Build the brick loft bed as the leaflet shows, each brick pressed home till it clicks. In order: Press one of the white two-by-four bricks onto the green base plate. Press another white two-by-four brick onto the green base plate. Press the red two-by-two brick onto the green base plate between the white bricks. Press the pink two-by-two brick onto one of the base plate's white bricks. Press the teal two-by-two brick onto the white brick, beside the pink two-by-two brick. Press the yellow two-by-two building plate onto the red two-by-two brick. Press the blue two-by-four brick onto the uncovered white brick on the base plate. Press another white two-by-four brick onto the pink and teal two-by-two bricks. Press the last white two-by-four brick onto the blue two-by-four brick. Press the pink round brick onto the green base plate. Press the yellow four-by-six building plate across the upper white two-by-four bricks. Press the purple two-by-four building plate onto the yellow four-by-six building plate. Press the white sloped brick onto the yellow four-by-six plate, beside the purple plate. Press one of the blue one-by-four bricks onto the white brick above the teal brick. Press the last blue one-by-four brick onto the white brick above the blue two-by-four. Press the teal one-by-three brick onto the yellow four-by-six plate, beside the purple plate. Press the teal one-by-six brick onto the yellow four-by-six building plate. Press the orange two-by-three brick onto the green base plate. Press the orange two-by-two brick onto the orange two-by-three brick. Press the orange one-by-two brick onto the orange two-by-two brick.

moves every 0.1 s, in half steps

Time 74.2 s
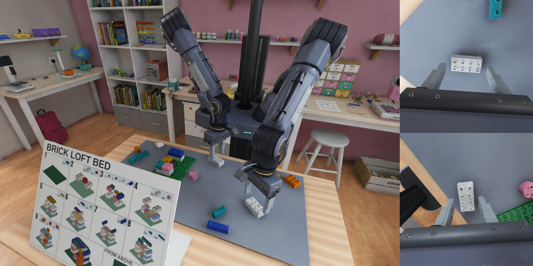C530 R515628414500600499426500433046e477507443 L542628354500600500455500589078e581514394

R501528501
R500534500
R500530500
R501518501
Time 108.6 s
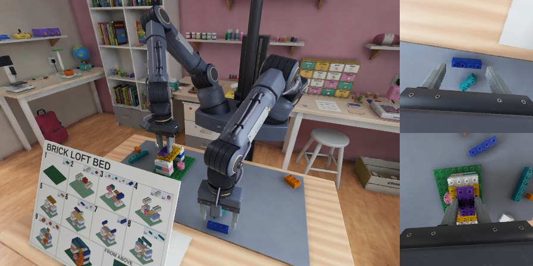C530 R464614405500600500409500541031e456505464 L511628336500600500405500531077e555536392

R507510504
R501504501
hold
hold
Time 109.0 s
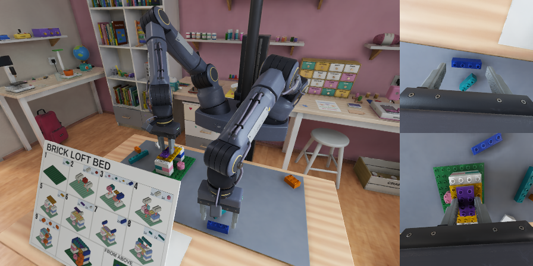C530 R465616405500600500408500540031e456506463 L511628336500600500405500531077e555536392

R501498501499500501500
hold
hold
R501502501
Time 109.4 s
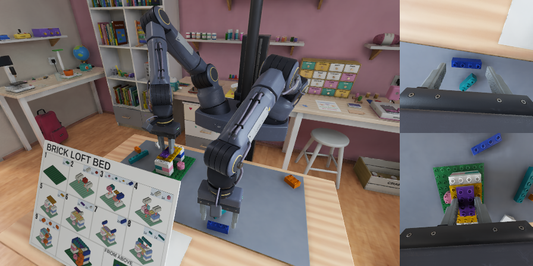C530 R465616405500600500408500540031e456506463 L511628336500600500405500531077e555536392

R501506501
R503510503
R503510503
R501506501
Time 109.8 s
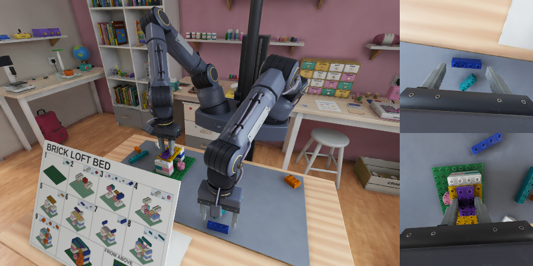C530 R465618405500600500408500540031e456506463 L511628336500600500405500531077e555536392

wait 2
R503510503500500500500
R502518504501500499500
R502526507
R503532508503500500500
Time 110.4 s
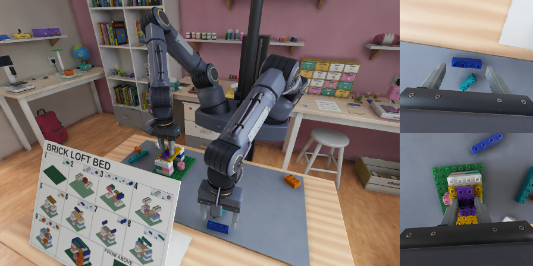C530 R465619405500600500408500540031e455507462 L511628336500600500405500531077e555536392

R502528510 L500500500500498500500
hold
hold
hold
R502514504501500499500
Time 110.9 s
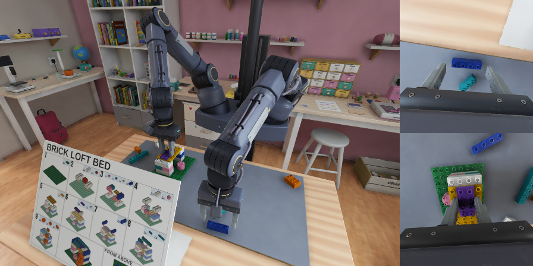C530 R465619405500600500408500540031e455507462 L511629336500600500405500530077e555537392

R501502501500500500512
R501500501e494506500 L501496501
hold
hold
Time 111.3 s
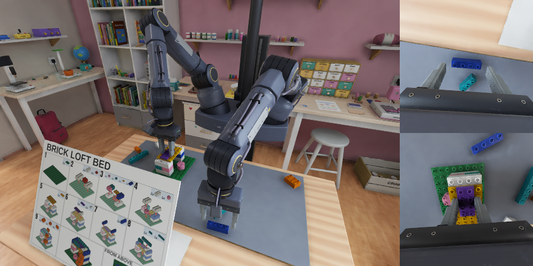C530 R465619405500600500408500540033e455507463 L511628336500600500405500530077e555536392

hold
hold
hold
hold
R500484503500498500500
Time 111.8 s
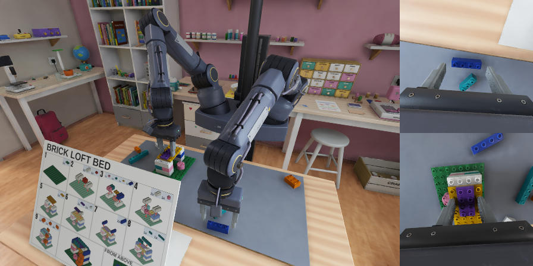C530 R465619405500600500408500540043e455507462 L511628336500600500405500530077e555536392

R500472508500494500503
R491472527500480500500
R483484550500462500500
R474494569500448500500
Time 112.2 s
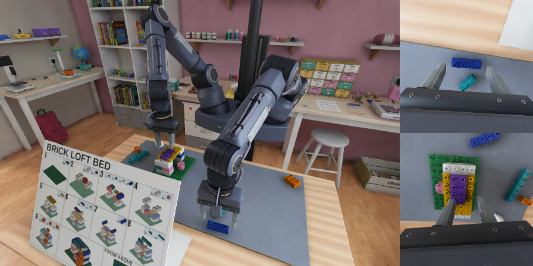C530 R462614413500600500402500521043e454504470 L511628336500600500405500530077e555536392

R471502575500442500500
R470512579500438500500
R470520579500438500500
R470530579500438500500
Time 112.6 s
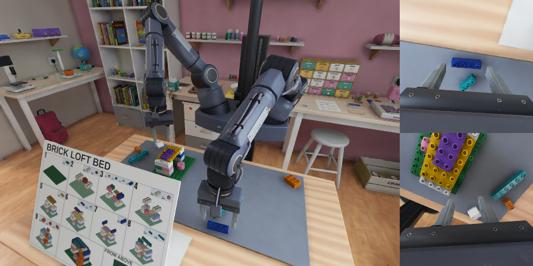C530 R456616427500600500402500482046e452502482 L511628336500600500405500530077e555536392

R470536579501438501500
R471536575500440503500
R474536569500446500500
R482534549500462500500
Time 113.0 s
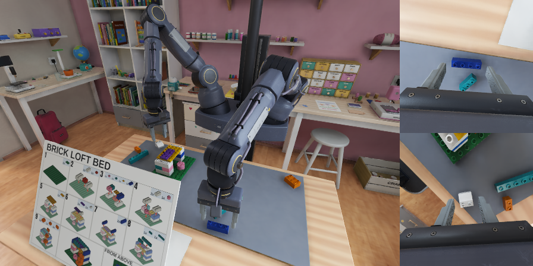C530 R450624443500600500418500442046e449503489 L511628336500600500405500530077e555536392

R492528526500480500500
R499516510
hold
hold
hold
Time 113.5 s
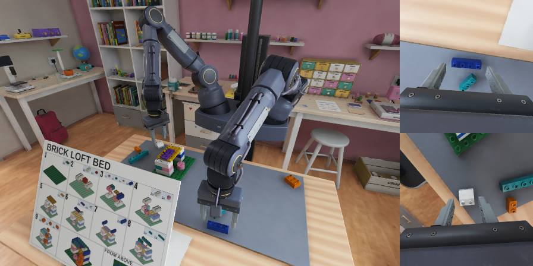C530 R448629446500600500424500435046e447505490 L511628336500600500405500530077e555536392

R501512501500498500500
R501524501e483520486
R503532500e478524482
R503528500500498503500e482522481
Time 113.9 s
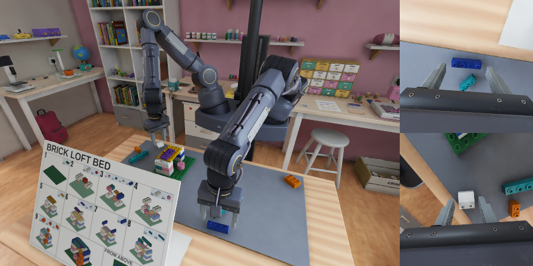C530 R448633446501600500424501434046e444508487 L511628336500600500405500530077e555536392

R501518501e491512486
hold
hold
R503498500500500500460
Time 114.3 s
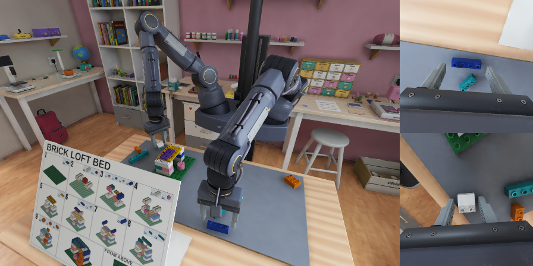C530 R448635446500600500425500434046e443509486 L511628336500600500405500530077e555536392

R503498500500500500460
R503498500500500500460
R501498501500500500460
hold
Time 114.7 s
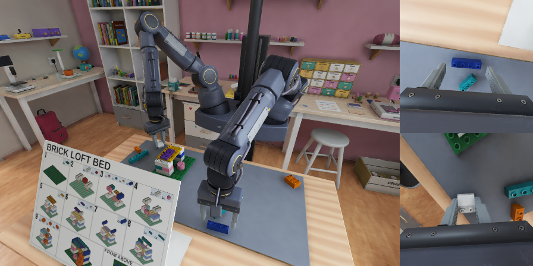C530 R448635446500600500425500434031e443509486 L511628336500600500405500530077e555536392

hold
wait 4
R503476500
R504456498500502500500
R511444491500512500500
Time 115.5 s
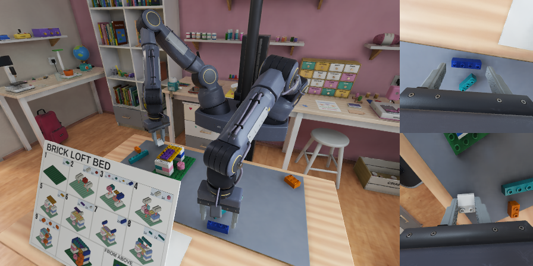C530 R448631446500600500425500434030e445506488 L511628336500600500405500530077e555536392

R520444478500526500500
R533450462500544500500
R539456449500558500500
R545460443499564499500
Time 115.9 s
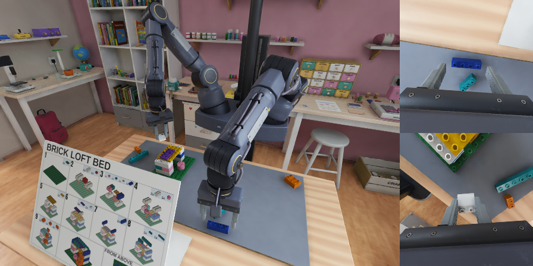C530 R454620438500600500409500459030e451501488 L511628336500600500405500530077e555536392

R546462442499564499500
R546468445500564500500
R545474443500564500500
R543482445500564500500
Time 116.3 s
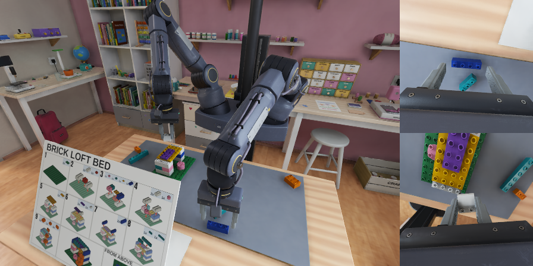C530 R462614427500600500400500500030e456499480 L511628336500600500405500530077e555536392

R542490449500560500500
R531504464499544499500
R520514478499526499500e498512470
R511514491500512500500e492512482
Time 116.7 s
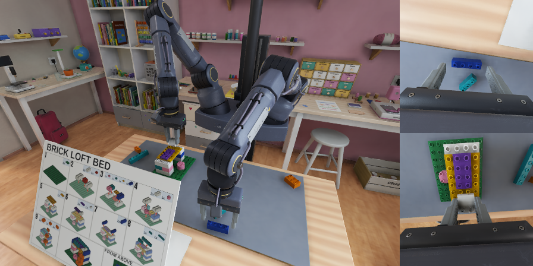C530 R470614417500600500408500538030e458500472 L511628336500600500405500530077e555536392

R504510498499504501500
hold
hold
hold
